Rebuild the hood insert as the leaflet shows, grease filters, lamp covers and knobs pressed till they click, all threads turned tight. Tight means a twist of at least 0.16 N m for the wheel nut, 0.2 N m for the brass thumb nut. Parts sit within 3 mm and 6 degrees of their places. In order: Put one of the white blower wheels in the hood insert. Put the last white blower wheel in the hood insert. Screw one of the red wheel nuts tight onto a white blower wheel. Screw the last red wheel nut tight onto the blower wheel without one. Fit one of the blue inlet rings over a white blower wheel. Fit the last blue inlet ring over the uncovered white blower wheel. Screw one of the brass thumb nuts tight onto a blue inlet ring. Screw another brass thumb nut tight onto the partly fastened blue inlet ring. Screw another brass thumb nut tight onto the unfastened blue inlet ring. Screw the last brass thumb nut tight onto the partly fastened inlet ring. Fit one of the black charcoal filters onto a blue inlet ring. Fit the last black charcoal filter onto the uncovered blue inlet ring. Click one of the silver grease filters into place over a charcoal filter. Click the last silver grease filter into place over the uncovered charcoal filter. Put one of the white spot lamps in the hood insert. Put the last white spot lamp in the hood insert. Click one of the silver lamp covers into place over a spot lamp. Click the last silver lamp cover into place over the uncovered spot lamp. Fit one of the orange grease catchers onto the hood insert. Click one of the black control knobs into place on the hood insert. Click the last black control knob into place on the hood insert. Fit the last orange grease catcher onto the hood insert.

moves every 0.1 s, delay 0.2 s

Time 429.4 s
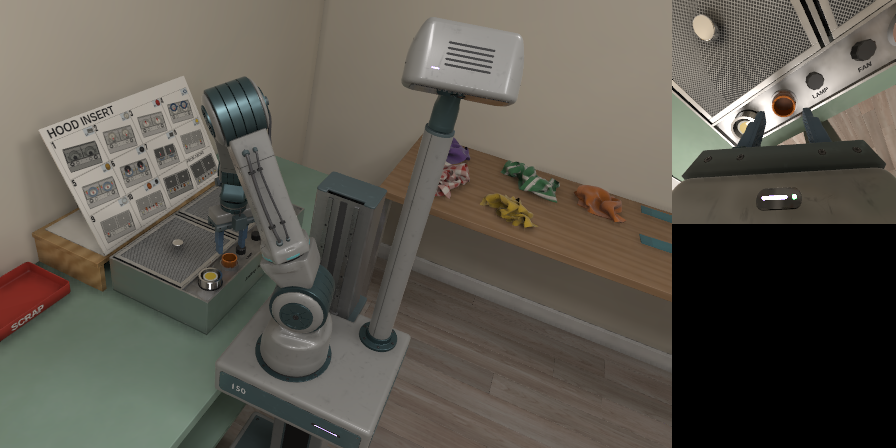C534 R467703512500600500579500561061e477584448

R501468500
R501482500
R500493500
hold
hold
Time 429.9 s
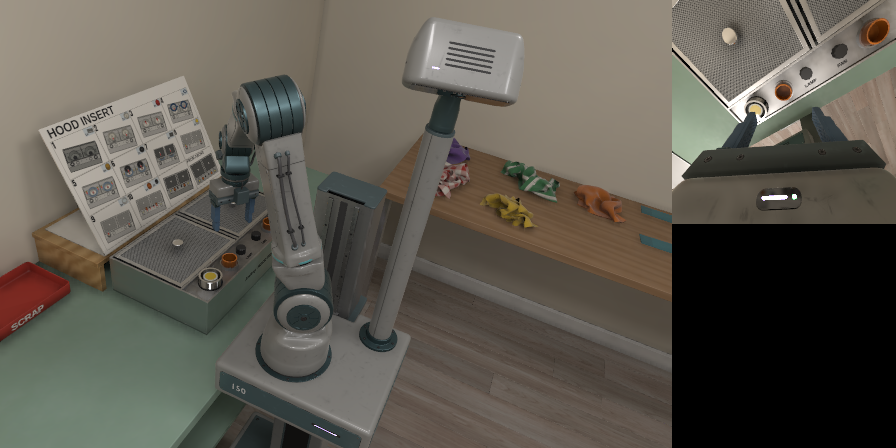C534 R468688512500600500579500561080e489579443

hold
hold
hold
hold
hold
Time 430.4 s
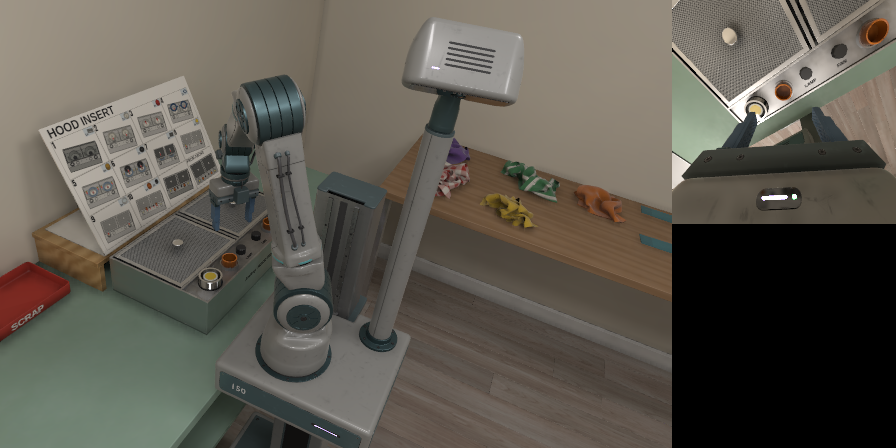C534 R468688512500600500579500561080e489579443

hold
hold
hold
hold
hold
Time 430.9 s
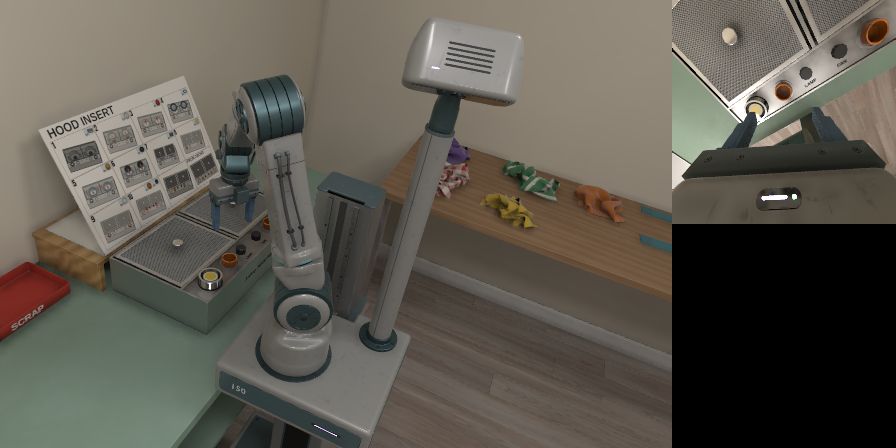C534 R468688512500600500579500561080e489579443

done
